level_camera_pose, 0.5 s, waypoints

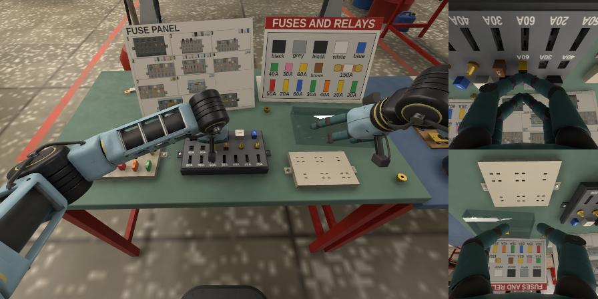R 294 371 344, -1 87 50, -100 0 -2, 41, tips 18 -29 131, 19 29 131, -19 66 131, -19 -66 131. L -34 462 419, -2 87 50, -100 -1 -2, 0, tips 19 6 131, 19 -7 132, -19 -5 130, -19 5 131. Base. Head 0 52. Camera 540, 0 79 62, 100 0 0
R573593336499587550400500498041t500500500i500500500m500500500r500500500 L491616355498587550400499498000t500500500i500500500m500500500r500500500 B500500500 E500500

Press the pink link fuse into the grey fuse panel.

Rt500499500 L491614355498587550400499498000t500471480i500541465m500538467r500462467
